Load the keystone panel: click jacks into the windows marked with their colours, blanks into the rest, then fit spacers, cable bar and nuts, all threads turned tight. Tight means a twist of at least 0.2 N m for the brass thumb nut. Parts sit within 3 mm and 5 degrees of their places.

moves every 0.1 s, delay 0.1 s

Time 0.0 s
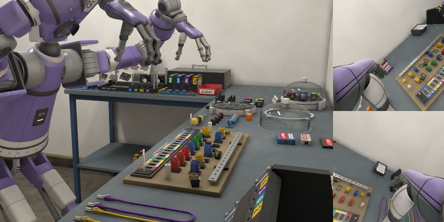C512 R482515476500600500585500447096t515488623i521606624m504606625r487607622e400503463 L523524603500600500415500553096t515512623i521394624m504394625r488393622e476523667

hold
R500498500 L500498500
R499492500e501495501 L500492500e502497498
R499484500e501489501 L499485500e504492496
R500478501e501483502 L499479500e504487496
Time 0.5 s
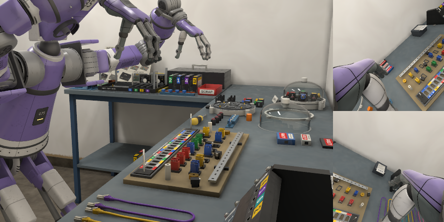C512 R482512476500600500585500447096t515488623i521606624m504606625r487607622e400502463 L523521603500600500415500553096t515512623i521394624m504394625r487393622e477522666

R500474501500500499500e501479503 L500475501500500499500e504483495
R500471500e501477504 L500471500e505482493
R499473500e500476504 L499473500e505481493
R499476500e499477504 L500476500e503481495
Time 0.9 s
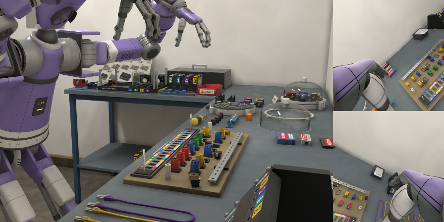C512 R482500476501600500585499447096t515488623i521606624m504606625r487607622e401493465 L522509603501600500415502553096t515512623i521394624m504394625r488393622e479516664

R500480500e499480503 L500479500e501483497
R500479500499500500500e499479503 L500479500e501482497
R500478500e498477504 L500479500e500481498
R500481501e498479504 L500480500e499482498
